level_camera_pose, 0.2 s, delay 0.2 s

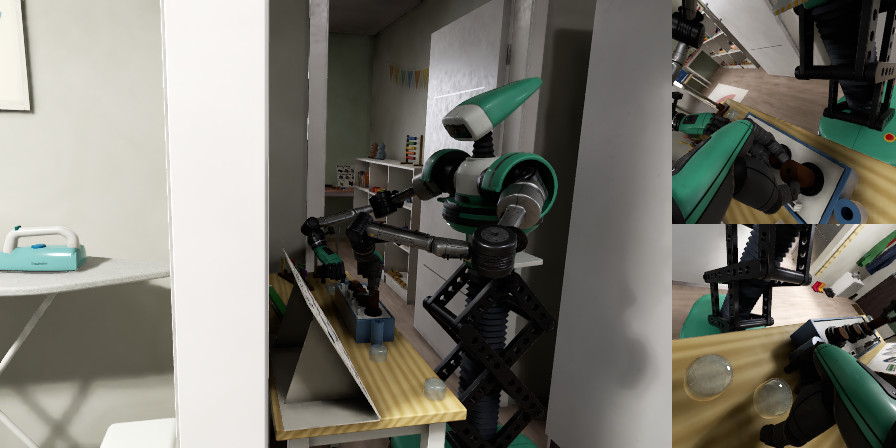R 3 511 1622, 0 100 0, 76 0 -65, 49, tips 15 3 125, 15 91 126, 6 44 75, -10 40 66, -21 39 60. L 117 415 1261, 1 100 -2, -33 -1 -94, 14, tips 15 -26 124, 16 -65 125, 7 -45 63, -10 -42 56, -22 -42 51. Base. Camera 549, 0 18 98, 100 -3 0
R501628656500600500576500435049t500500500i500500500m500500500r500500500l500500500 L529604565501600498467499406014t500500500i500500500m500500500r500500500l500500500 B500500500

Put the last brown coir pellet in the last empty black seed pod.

R501631655500600500576500435044t500504500i500496500 L529614565501600498467499406000t501484495i502516495
